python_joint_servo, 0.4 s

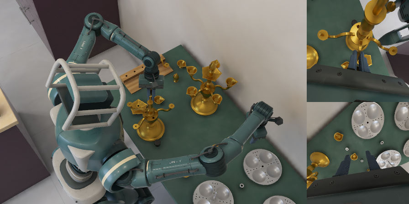R joints 110 33 -124 55 -63 83 -143, 598 -324 986, -1 -1 -100, -36 -93 1, 46. L joints 103 42 -106 113 116 -68 117, 365 88 944, -23 -30 -93, -80 60 0, 7. Torso joints 364. Base. Camera -124 -665 2403, 29 43 -86, 83 -56 0
right.servo_j([1.928, 0.572, -2.160, 0.956, -1.105, 1.451, -2.504])
right.gripper.move(0.046)
left.servo_j([1.796, 0.728, -1.850, 1.971, 2.029, -1.194, 2.039])
left.gripper.move(0.007)
torso.move(0.364)
base.move(0.000, 0.000, 0.000)

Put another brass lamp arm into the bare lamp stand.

right.servo_j([1.927, 0.573, -2.161, 0.957, -1.105, 1.449, -2.504])
left.servo_j([1.780, 0.722, -1.877, 1.970, 2.007, -1.162, 2.032])
left.gripper.move(0.000)
torso.move(0.365)
